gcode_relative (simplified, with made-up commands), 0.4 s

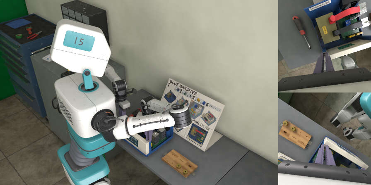R 325 -133 121, 0 0 -100, -56 83 0, 8. L 286 90 121, 0 0 -100, -1 -100 0, 8. Base. Camera -339 -1123 1285, 43 69 -58, 84 -55 -4

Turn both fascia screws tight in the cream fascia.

T1 G91 G1 X0.0 Y0.0 Z0.0 A0.0 B-0.1 C-51.2 S0.0
T2 G91 G1 X-0.1 Y0.0 Z0.0 A0.0 B0.0 C-46.9 S0.0
